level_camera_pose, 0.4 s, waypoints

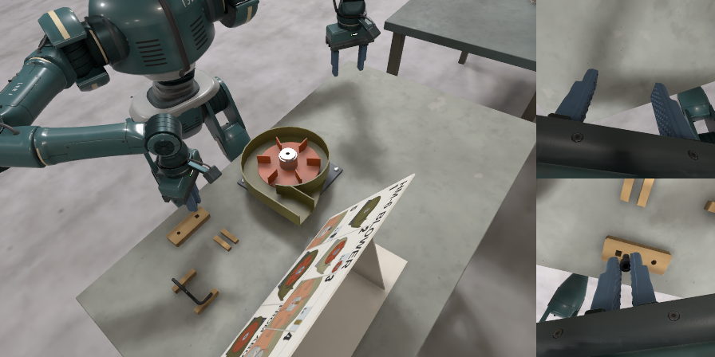R -232 630 474, -1 100 0, -20 0 -98, 12. L 156 562 841, 1 100 0, -97 1 -22, 60. Base. Camera 728, -8 76 64, 99 10 0
R442658368499600500480500402012 L539641460501600500403501478060 B500500500

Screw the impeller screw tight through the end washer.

R471646382499600500495500400000 L539640460
